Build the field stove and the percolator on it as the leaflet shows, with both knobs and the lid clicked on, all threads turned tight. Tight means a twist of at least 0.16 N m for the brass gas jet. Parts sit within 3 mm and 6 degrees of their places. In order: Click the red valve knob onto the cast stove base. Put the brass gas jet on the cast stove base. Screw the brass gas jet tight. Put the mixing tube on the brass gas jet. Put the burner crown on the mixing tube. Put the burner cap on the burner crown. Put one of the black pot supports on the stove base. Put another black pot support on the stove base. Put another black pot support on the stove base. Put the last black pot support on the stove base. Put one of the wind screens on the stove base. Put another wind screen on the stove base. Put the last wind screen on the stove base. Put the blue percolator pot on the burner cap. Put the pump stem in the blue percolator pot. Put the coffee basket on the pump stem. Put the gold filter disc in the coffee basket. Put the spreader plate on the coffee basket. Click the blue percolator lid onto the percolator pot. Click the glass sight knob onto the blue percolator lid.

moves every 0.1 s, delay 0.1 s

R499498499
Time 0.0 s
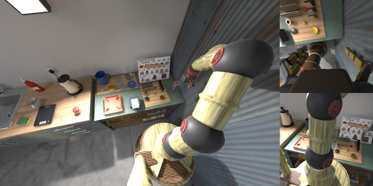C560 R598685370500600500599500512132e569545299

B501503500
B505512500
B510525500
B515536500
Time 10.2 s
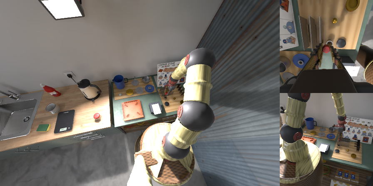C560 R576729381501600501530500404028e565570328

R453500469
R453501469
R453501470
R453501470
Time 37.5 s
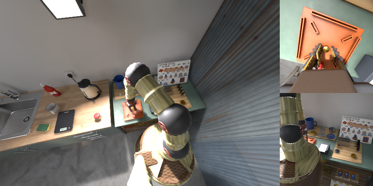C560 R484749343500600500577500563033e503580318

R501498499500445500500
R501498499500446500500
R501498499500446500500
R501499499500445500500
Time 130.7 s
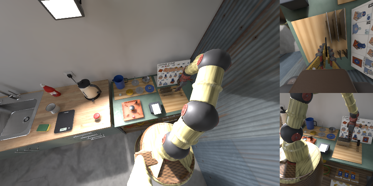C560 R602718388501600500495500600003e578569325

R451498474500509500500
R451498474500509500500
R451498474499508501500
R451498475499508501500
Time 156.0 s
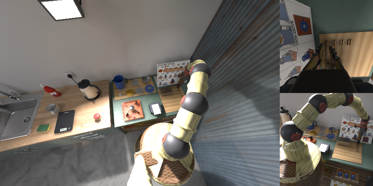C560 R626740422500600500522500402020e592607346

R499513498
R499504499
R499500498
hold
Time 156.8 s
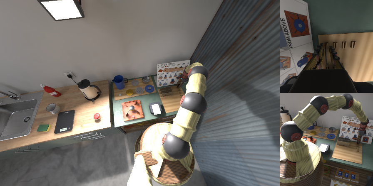C560 R626748422500600500522500402020e593613347

hold
hold
hold
hold
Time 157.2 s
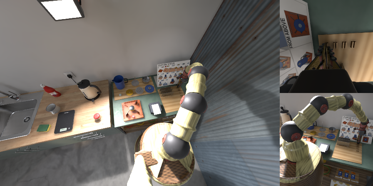C560 R626748422500600500522500402004e593612347

hold
hold
R499496499
R499488499
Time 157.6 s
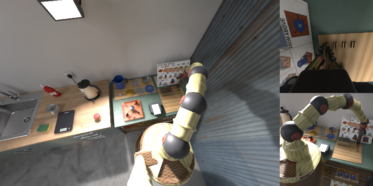C560 R626748422500600500522500402003e593613347

R499477499
R499463499
R498454498500499500500
R493453496500497500500
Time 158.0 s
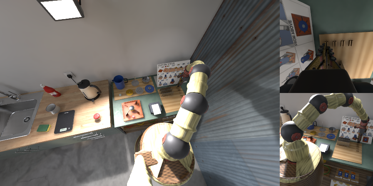C560 R626739421500600500522500402003e592606345

R486459493500495500500
R474468489499490500500
R462475486499485500500
R455484482499482500500
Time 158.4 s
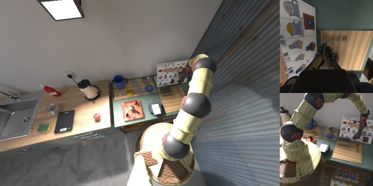C560 R618721419500600500533500406003e584588340

R453490481499481500500
R453495480499481501500
R453496481500480501500
R453496480500480501500
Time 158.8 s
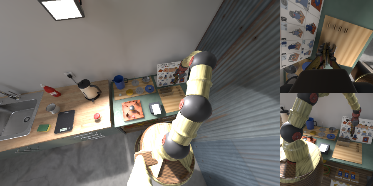C560 R602718412501600500555500417003e577580336

R453496480499481500500
R452496480499481500500
R452496480499481500500
R453496481500481501500
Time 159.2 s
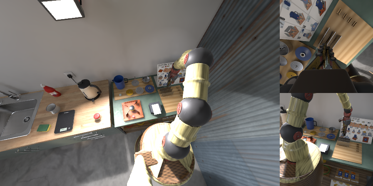C560 R582718403501600500577499437003e566573332

R453496481500481501500
R453496480499481501500
R453496481499481501500
R453497480499480501500
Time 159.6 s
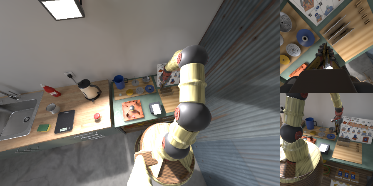C560 R562716395501600500592499461003e556567328

R454496480500480500500
R454495481500481500500
R453496481499481501500
R453497481499481501500
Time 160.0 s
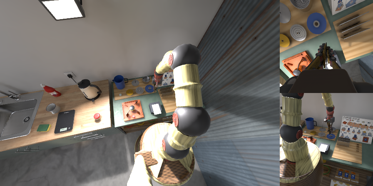C560 R542716387502600500599498490003e545563323

R454497481500481501500
R455496480500481501500
R454496480499481501500
R454496481499481501500
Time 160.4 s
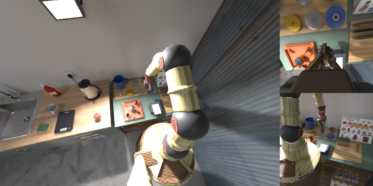C560 R522715379502600500598498519003e535561319

R454496482499481501500
R455496481500481501500
R455496481500481501500
R454496480499481501500
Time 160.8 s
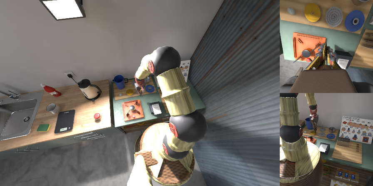C560 R502714371502600500589498546003e525560314

R454497481499480501500
R454499481499481502500
R455502482499482502500
R462507484500484501500
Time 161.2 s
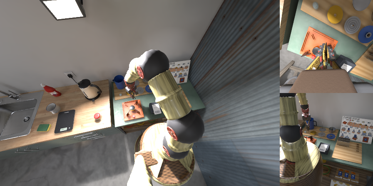C560 R482714362502600500572499570003e515560310

R469513487500486501500
R479520491500490501500
R487525494500494501500
R495529497
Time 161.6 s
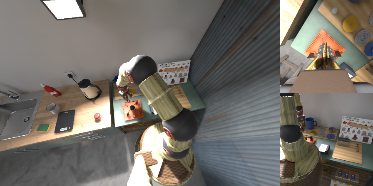C560 R469720357502600500556499583003e506565310

R500529498
R502525499
R502519499
R501510499
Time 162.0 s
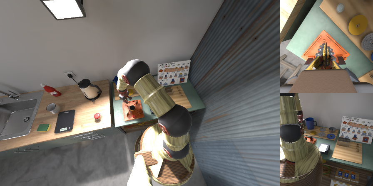C560 R467732356501600500554500584003e501574314

hold
hold
hold
hold
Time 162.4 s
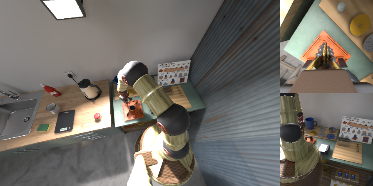C560 R467735356501600500554500584003e500576315

hold
R502498499
R503498499
hold
hold
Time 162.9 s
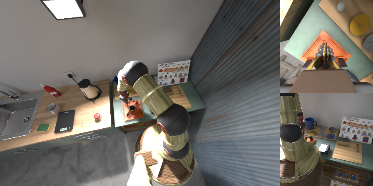C560 R467735356501600500554500584003e501576315

hold
R499499497
R497501494
R497502493
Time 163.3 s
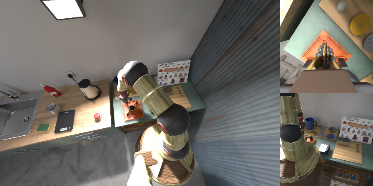C560 R467736355501600500554500584003e500576315

R498501494
R499502496
R501503498
R501504499
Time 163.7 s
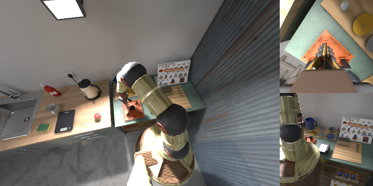C560 R466738354501600500554500584003e499577315

R501503499
R501502499
hold
hold
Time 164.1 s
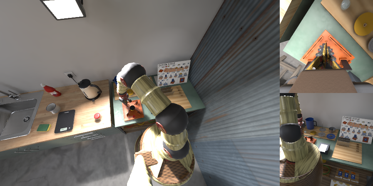C560 R466740354501600500554500584003e498579315

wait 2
R501501499
R501504499
R501505499
R501504499500499500510
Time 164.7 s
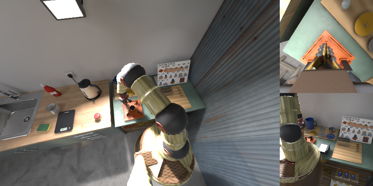C560 R466741354501600500554500584003e498580316

R501501499500499500508
hold
hold
hold
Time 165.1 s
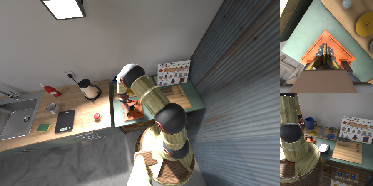C560 R466742354501600500553500585003e497581317

hold
R501497499
R502489499
R502479499
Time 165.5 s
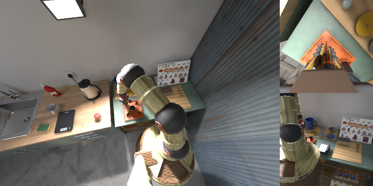C560 R466742354501600500553500585014e497581316

R501468500
R503462500500500500506
R508462502500499500500
R517468504499497500500
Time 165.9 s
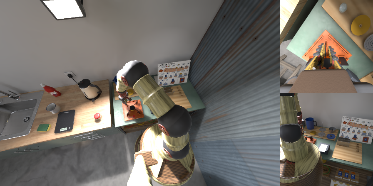C560 R466731354501600500553499585014e501572312

R530477508499495500500
R541485512499493500500
R549493514500492500500
R552499515500491499500
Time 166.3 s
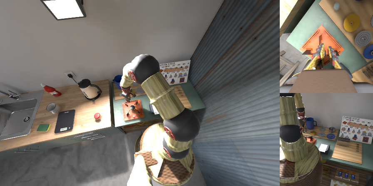C560 R478721358500600499547501588014e511564311

R552502514500490499500
R552504514500490499500
R552504514501491499500
R553505514501491499500
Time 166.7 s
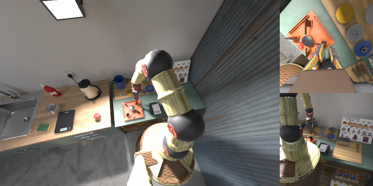C560 R499721364500600499534501594020e522563316

R553504514501491499500
R553505514500491499500
R552505514500490499500
R552505515501490499500
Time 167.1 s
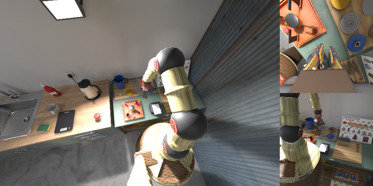C560 R521724371500600499521501598020e534564321

R553504515501491499500
R553504514501491499500
R553505514501490499500
R552505514500490499500
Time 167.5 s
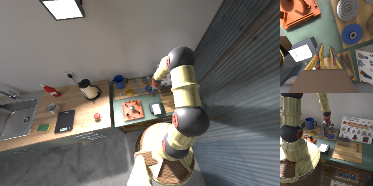C560 R545727378500600500506500600020e549568326

R552504515500491499500
R552505515500491499500
R552505515501491499500
R551505514501491499500
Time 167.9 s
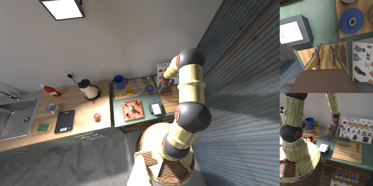C560 R564729384500600499493501600020e559571329

R548505512501491499500
R542505511501492499500
R529507508500495499500
R516508505500497499500
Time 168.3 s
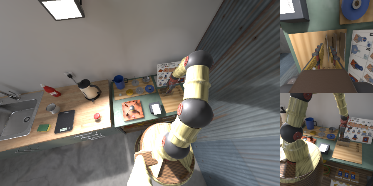C560 R584732390499600500480500598020e570577332

R506505502
R501500500
hold
hold
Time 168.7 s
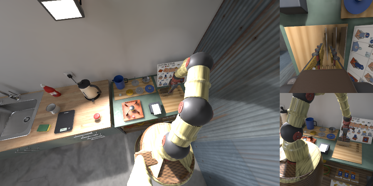C560 R588734392500600500478500597020e572580334

hold
hold
R498499499
hold
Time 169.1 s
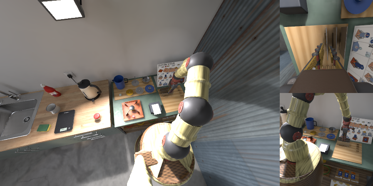C560 R588734392500600500478500597020e572580334

hold
hold
R497507499
R496517499
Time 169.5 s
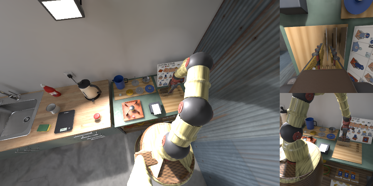C560 R588735392500600500478500597020e572580334

R496526498
R498526500
R499521499
R500513498
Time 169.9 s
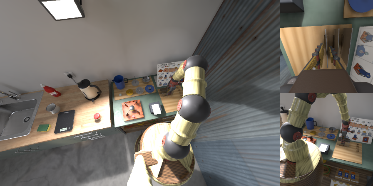C560 R587746392500600499478501597020e573587338

R500505499
hold
hold
R499498498500500500480
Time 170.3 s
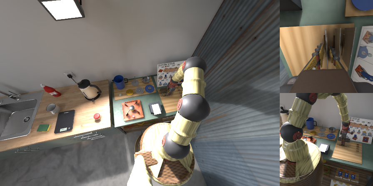C560 R587749392500600500478500598020e573590340

hold
R499498499
hold
hold
hold
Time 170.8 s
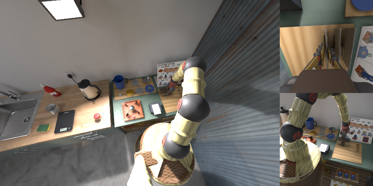C560 R587749392500600500478500598004e573590340

R499497499
R499489499
R499479499
R499470499
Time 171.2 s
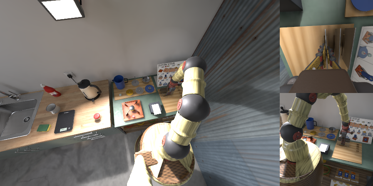C560 R587747391500600499478501597002e573589339

R497468499
R488472497
R477480495
R463488493
